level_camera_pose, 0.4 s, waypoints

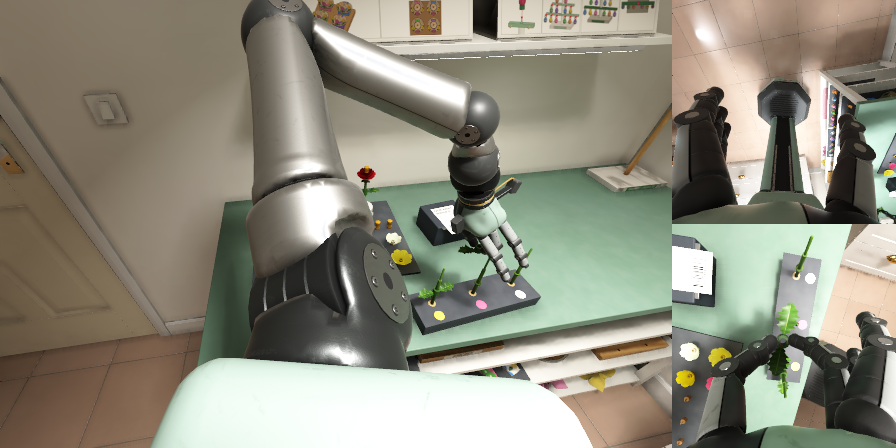R 307 456 460, 37 92 12, 47 -8 -88, 11, tips 0 -16 145, 23 84 142, 0 12 146, -23 84 142. L -432 311 -88, 0 100 0, 7 0 100, 126, tips 0 76 145, 23 -74 147, 0 -74 147, -23 -74 147. Base. Head -86 41. Camera 644, 0 65 76, 100 0 0
R577614365537592512547492412011t500500500i500500500m500500500r500500500 L392578228500600500507500600126t500500500i500500500m500500500r500500500 B500500500 E500500

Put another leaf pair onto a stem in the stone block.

R583614362535593515555493416000t500504499m500493498
